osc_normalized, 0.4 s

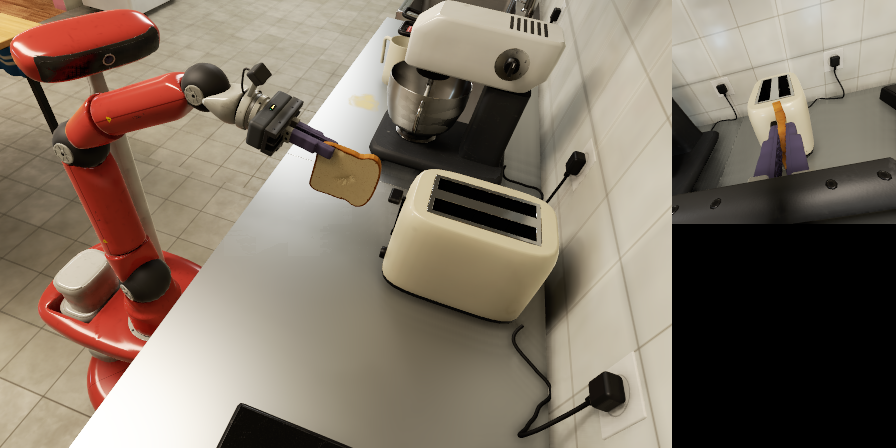R 480 74 1136, 98 0 -21, 0 -100 0, 6. Camera 630 -462 1538, -15 68 -72, 94 32 11

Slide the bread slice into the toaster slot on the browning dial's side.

[0.003, 0.002, 0.006, 0.000, 0.000, 0.000, 0.86]
